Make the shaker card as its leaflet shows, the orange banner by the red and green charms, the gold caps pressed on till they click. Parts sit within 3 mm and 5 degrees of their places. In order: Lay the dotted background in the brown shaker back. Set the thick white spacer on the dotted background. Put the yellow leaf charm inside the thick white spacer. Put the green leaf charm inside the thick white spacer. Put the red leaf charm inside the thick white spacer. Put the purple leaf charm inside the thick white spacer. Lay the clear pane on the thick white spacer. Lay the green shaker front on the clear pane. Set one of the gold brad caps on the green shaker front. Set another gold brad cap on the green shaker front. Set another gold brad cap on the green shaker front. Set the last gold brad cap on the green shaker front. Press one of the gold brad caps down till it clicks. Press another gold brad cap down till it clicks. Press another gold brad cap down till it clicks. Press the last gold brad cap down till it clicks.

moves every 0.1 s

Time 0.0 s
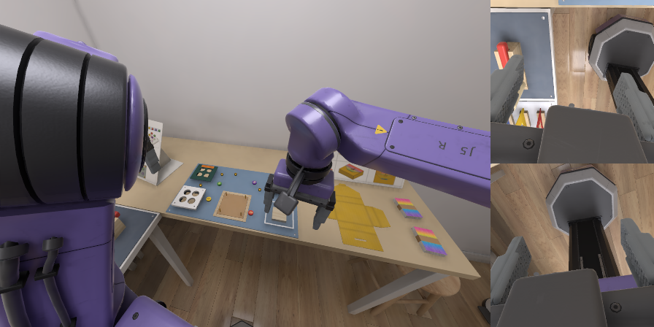C540 R522581303500600500592500461094e592536258 L421580344500600500592500461094e467512275

hold
R500500501
R500501504502500500500
R500503510505501500500
R500505518509502500500
R499507527514503500500
R498508536518503500500
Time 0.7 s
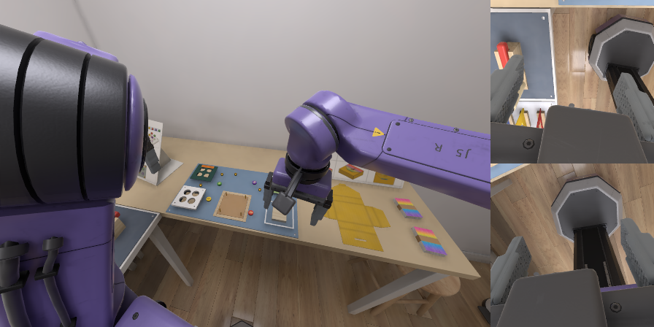C540 R522582308500600507592503460094e592536258 L421580344500600500592500461094e467512275

R497509544522503501500e499502503
R495508551526503502500e499502503
R492505557530502504500e499502503
R487501560533500505500e499504504
R481496561536498508500e499505505
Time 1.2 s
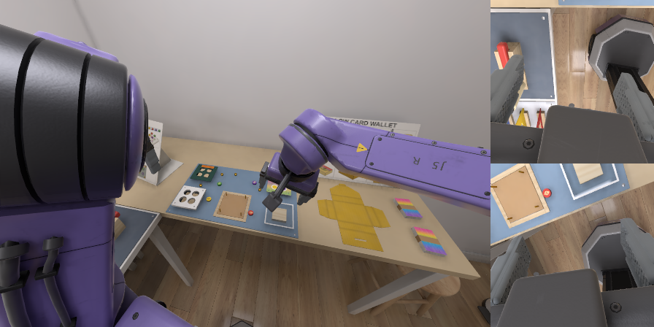C540 R520585326499592538590518460094e592537260 L421580344500600500592500461094e467512275

R474491560537495510500e499506505
R465486555538490513500e500506505
R457482547537485515500e500506505
R449478536536480517500e500506504
R444475524534474517500e500504503
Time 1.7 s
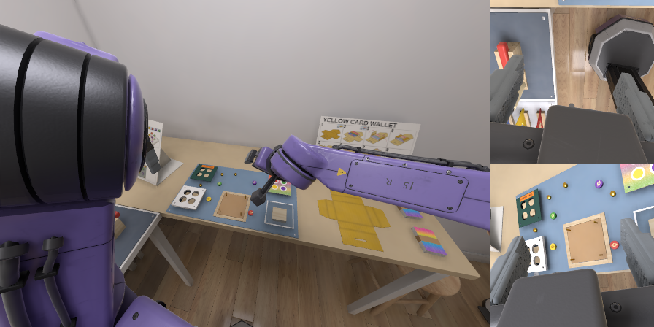C540 R508581346480564574588545485094e591539262 L421580344500600500592500461094e467512275

R442472511531469516500e500501501
R444470499529464512500e500496497
R450470487526461507500e499491494
R458475477522459501500e499487490
R468483469518458495500e499484487
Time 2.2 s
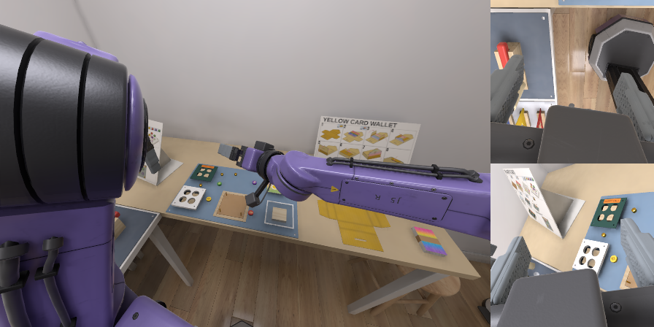C540 R489570348440530574575553540094e590537261 L421580344500600500592500461094e467512275

R479496462513458489500e499482485
R491509458509460483500e498481483
R505524455504462477500e498481482
R520535456500465471500e498482482
R536543458496469466500e497482482
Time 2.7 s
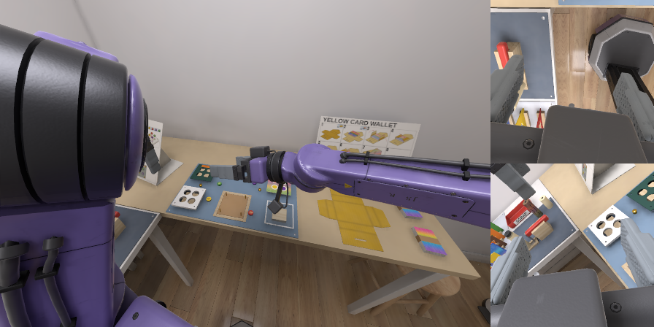C540 R484571335417534544555535576094e590531255 L421580344500600500592500461094e467512275

R550548462493474462500e497483482
R563549467491479459500e496483482
R574546473490484458500e496485483
R582539478490488457500e495486484
R586532482491492458500e496487485
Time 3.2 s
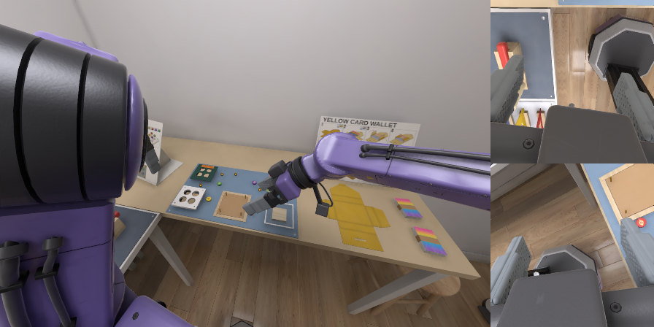C540 R506589321437577513542518589094e589525249 L421580344500600500592500461094e467512275

R587524485492495460500e496488486
R584516488493498462500e496489487
R579509491494500466500e496491489
R571503493495501469500e496492490
R561500494496502474500e496494492
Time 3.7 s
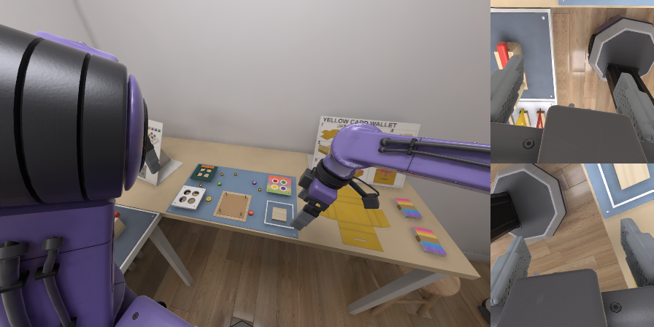C540 R536596316478597503544507589094e588522244 L421580344500600500592500461094e467512275

R550497495497502478500e496495494
R538497496497502483500e497496495
R526497497
hold
hold
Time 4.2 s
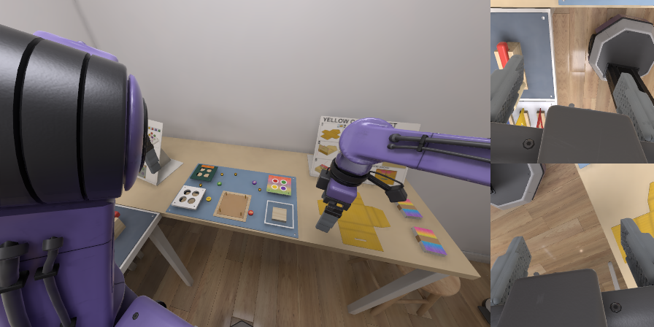C540 R550595315499600500547501588094e588520242 L421580344500600500592500461094e467512275

R502499500500500498500
R501499500500500499500
hold
hold
R500500500
L502502500499501500500
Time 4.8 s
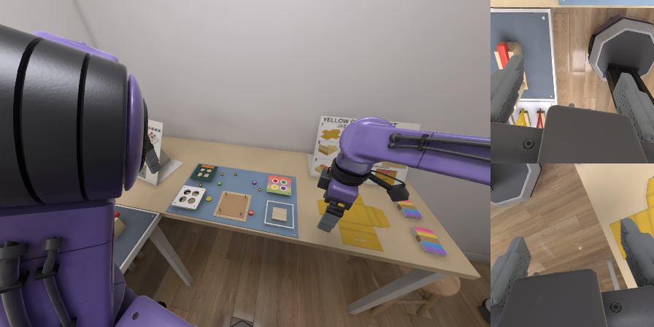C540 R551595314500600500547500588094e587520242 L421580344500600500592500461094e467512275

L505506499496504500500
L510513497492508500500e495499506
L517521496488513499500e492499509
L525529493483518499500e488499512
L531534490479524498500e485500516
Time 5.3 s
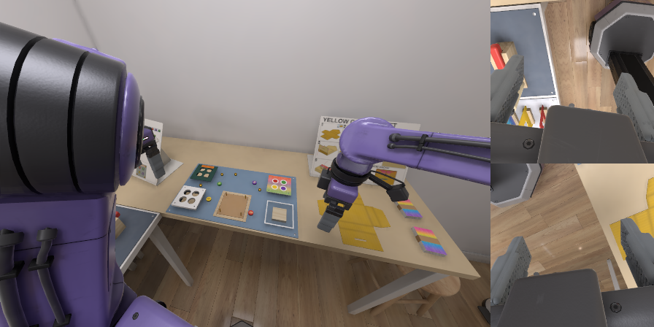C540 R550595315500600500547500588094e587520242 L425585344500599490588495452094e466512278

L538537487475530498500e482500519
L543538485473536497500e479501522
L547536483473541496500e477502524
L550533482474544496500e475503525
L553529484477546495500e474504525
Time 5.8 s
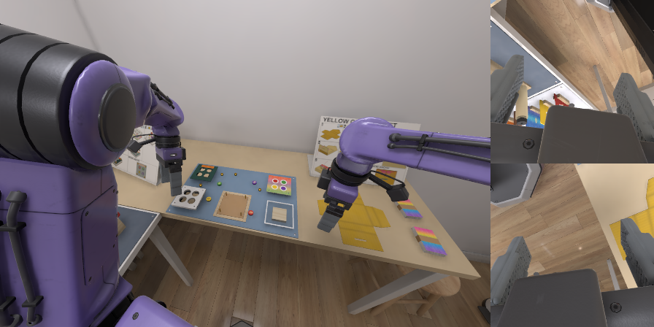C540 R550595314500600500547500588094e587520242 L441599338491591459558472424094e458512285

L557524487481547495500e473506525
L561519491487547494500e474507525
L566514495493546493500e474508523
L570508497499544491500e475509522
L574502500505540489500e476509520
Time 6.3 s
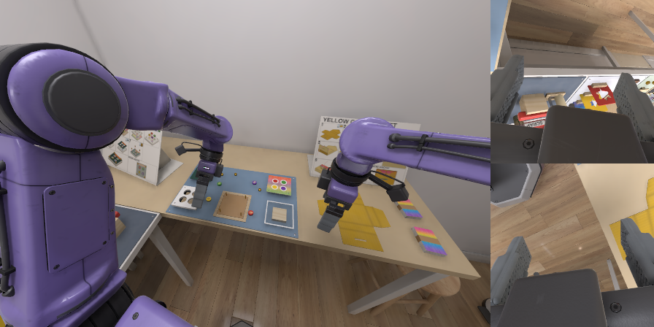C540 R550595314500600500547500588094e587520242 L463606334469584455505455411094e449515294

L579497501511534486500e478510518
L583493502516527483500e481509516
L585489501518520480500e483509514
L583484500519515478500e485508513
L577480498517511477500e487508511
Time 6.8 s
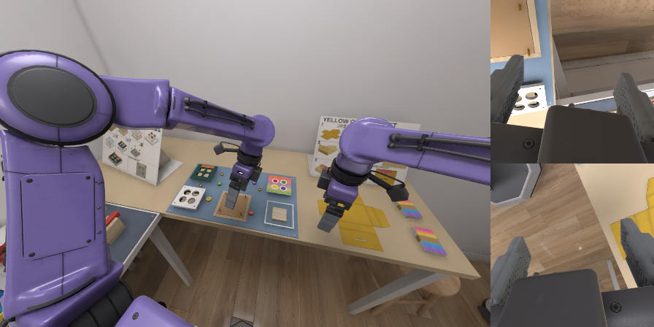C540 R550595315500600500547500588094e587520242 L492604335475595482465474410094e443518301

L567477496515508478500e488506509
L556477495512506481500e490505507
L543479496509504485500e492504505
L529485497506502489500e495503504
L517491498503501493500
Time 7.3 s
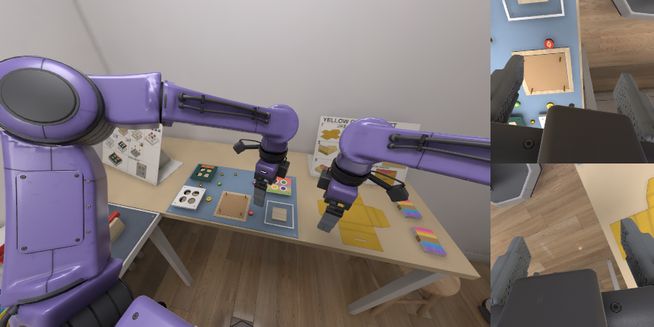C540 R550595315500600500547500588094e587520242 L513596334497600499454498411094e440520303

hold
hold
hold
hold
B500500502
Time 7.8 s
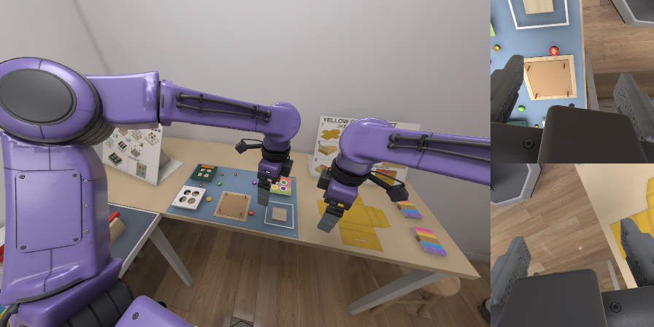C540 R550595315500600500547500588094e587520242 L515595333500600500453500412094e439521304

B500500509
B500500521
B500500535
R498500501 B500500548
L498500500 B500500558
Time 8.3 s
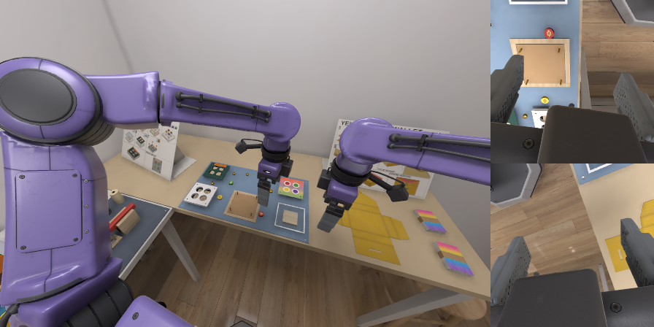C540 R550595315500600500547500588094e587520240 L515595333500600500453500412094e440521305

R498500501 L498500500 B500500568
B500500575
B500500581
B500500583
L499499500 B500500585
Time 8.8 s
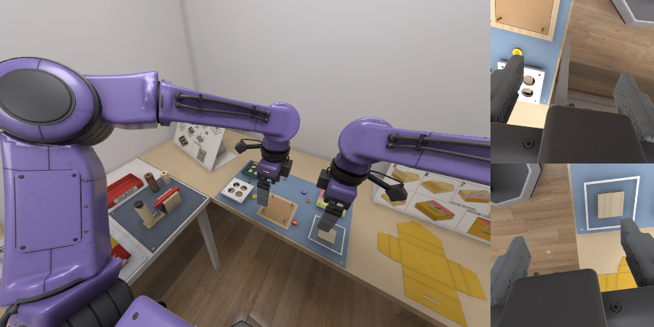C540 R550595315500600500547500588094e588520239 L515595333500600500453500412094e441521305

B500500584
B500500581
B500500576
B500500568
B500500559
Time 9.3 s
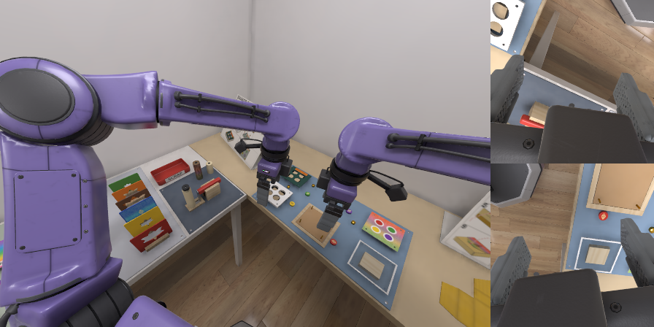C540 R550595315500600500547500588094e588520240 L515595333500600500453500412094e440520304

B500500548
B500500537
R501500499 L501500499 B500500523
L502500499 B501500510
R502500499 B508500502
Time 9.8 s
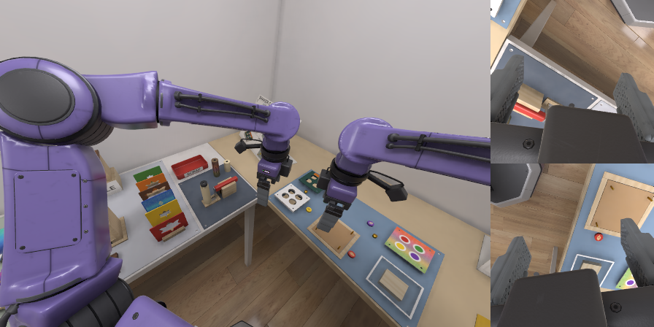C540 R550595315500600500547500588094e587520242 L515595333500600500453500412094e439521304

B521500500
B537500500
B551500500
B560500500
B565500500
